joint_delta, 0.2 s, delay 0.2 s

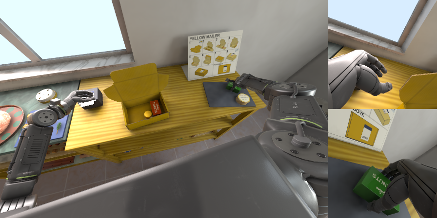R joints 57 64 -93 47 43 -26 81, 513 -681 34, 11 -14 -98, 60 -78 18, 64, tips 13 1 105, 18 78 106, 3 78 105, -11 79 102, -23 79 90. L joints 12 43 -9 100 75 -40 40, 566 232 188, 22 -85 -47, -97 -25 0, 22, tips 13 -22 105, 18 -57 105, 3 -57 105, -11 -57 102, -23 -59 92. Torso joints 796. Base. Head -17 58. Camera 119 -21 632, 50 -15 -85, -29 -96 0

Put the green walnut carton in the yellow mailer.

R500500500500500500500487t500506500i500494500m500493500r500492500l500493502 Lt500500500i500499500r500499500l500500500 B500500500 E499499
